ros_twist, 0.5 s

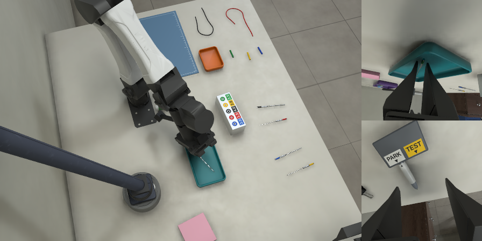R 398 -297 127, 2 5 -100, 1 100 5, 75. L 175 73 18, 24 -51 -82, 91 42 1, 14. Camera 42 -234 918, 12 41 -90, 96 -29 0

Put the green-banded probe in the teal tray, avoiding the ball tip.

right_twist: {linear: {x: 0.000, y: 0.000, z: 0.000}, angular: {x: 0.00, y: 0.00, z: 0.00}}
right_gripper: {position: 0.075}
left_twist: {linear: {x: -0.003, y: 0.006, z: 0.059}, angular: {x: 0.00, y: 0.00, z: 0.00}}
left_gripper: {position: 0.051}
